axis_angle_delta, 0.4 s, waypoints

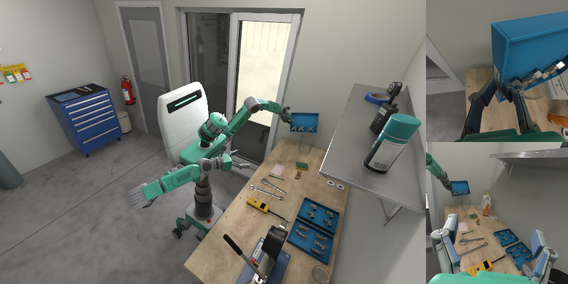R 403 -123 1355, 56 83 -7, 83 -55 6, 116. L 401 789 1153, 34 62 -70, 89 2 45, 4. Base. Camera 743 -861 2036, -48 66 -58, 81 59 0

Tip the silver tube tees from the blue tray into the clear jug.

right position: 0.0 -0.1 0.0
left position: -1.4 -2.1 -0.2; rotation: -0.93 0.07 -0.37 10.5; gripper: 0.0
base: 0.0 0.0 0.0
